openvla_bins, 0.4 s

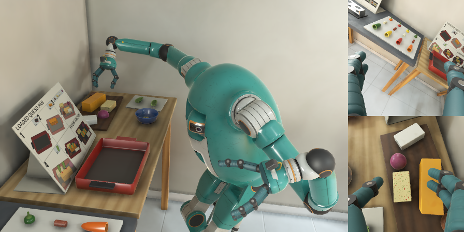R -366 -162 1800, -17 97 -16, -96 -13 24, 75, tips 0 -48 145, 12 44 147, -12 44 147. L 147 188 904, -94 30 15, -15 -78 61, 126, tips 0 75 145, 12 -74 147, -12 -74 147. Base. Camera 824, 3 -89 -45

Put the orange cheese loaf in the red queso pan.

91 112 147 132 139 137 148 128 128 128 128 130 128 128 130 128 128 128 128 128 128 128 255 128 128 128 128 128 128 128 128 128 128 128 128
